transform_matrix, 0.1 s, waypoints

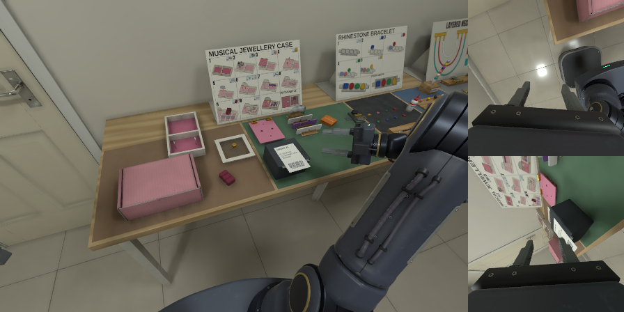R 430 -425 967, 65 69 -32, -42 -2 -91, 52. L 282 372 1032, 0 0 -100, -35 -94 0, 65. Base. Camera 48 -21 1418, 65 -18 -74, -27 -96 0
right matrix: 0.630 -0.421 0.653 0.430 -0.727 -0.023 0.686 -0.425 -0.274 -0.907 -0.321 0.967; gripper: 0.052
left matrix: 0.938 -0.348 0.002 0.282 -0.348 -0.938 0.001 0.372 0.001 -0.001 -1.000 1.032; gripper: 0.065
base: 0.000 0.000 0.000

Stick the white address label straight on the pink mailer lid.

right matrix: 0.639 -0.412 0.649 0.430 -0.723 -0.034 0.690 -0.425 -0.262 -0.910 -0.320 0.965
left matrix: 0.935 -0.355 0.001 0.282 -0.355 -0.935 -0.003 0.372 0.002 0.003 -1.000 1.032
base: -0.001 0.001 0.000
